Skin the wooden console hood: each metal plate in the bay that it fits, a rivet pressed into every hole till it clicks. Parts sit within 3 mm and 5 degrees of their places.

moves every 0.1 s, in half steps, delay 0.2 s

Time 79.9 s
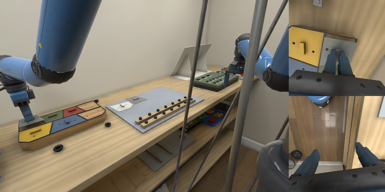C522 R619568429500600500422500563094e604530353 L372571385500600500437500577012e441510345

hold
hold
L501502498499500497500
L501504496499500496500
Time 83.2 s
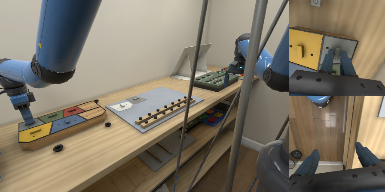C522 R619568429500600500422500563094e604530353 L371573384500600500437500578022e441510344

L576498538498466499500
L597498550498458499500
L609500556500452500500
L615500558500448500500
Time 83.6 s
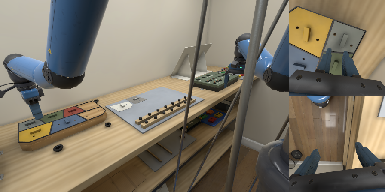C522 R619568428500600500422500563094e604530353 L382571390500600500425500566030e448515345

L617500559501448498500
L617500559501448498500
L617502559501446498500
L617502559501448498500
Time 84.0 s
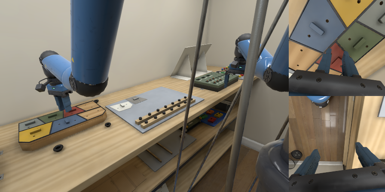C522 R619568429500600500422500563094e604530353 L407571402499600500406499534030e462522345

L617500559501448498500
L617500559500448500500
L616500561500448500500
L612500560501448498500
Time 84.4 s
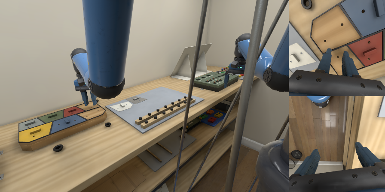C522 R619568429500600500422500563094e604530353 L432571415500600500400500495030e473524347

L598508552501454498500
L582518542501462498500
L556526529501474498500
L533528516503486499500
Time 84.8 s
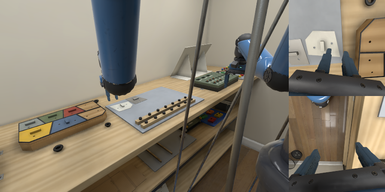C522 R619568429500600500422500563094e604530353 L457572427499600499409499458030e481524352

L514520509503494499500
L503510503
L500502500500500500500
hold
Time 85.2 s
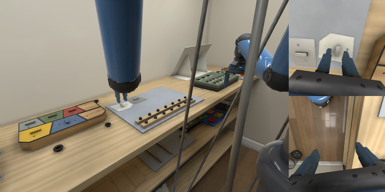C522 R619568429500600500422500563094e604530353 L465577431500600500416500446030e484523354

hold
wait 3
L498498499
hold
hold
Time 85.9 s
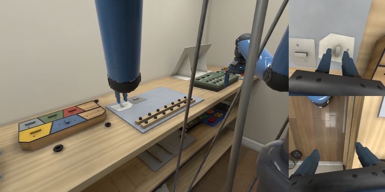C522 R619568429500600500422500563094e604530353 L465578431500600500416500446030e484523354

hold
L498510499
L498522499
L498528499
L497526501500500500470
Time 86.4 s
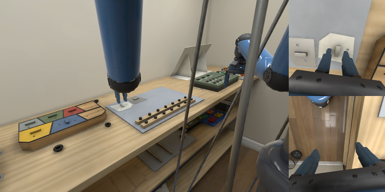C522 R619568429500600500422500563094e604530353 L465578431500600500416500446030e483523354

L497518501
L500508500
hold
hold
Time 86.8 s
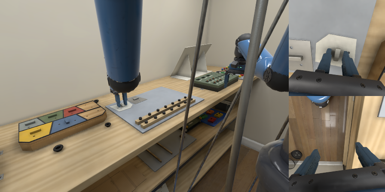C522 R619568429500600500422500563094e604530353 L465584432500600500416500446025e483523354

hold
hold
L500492500
L500482500
L499464497
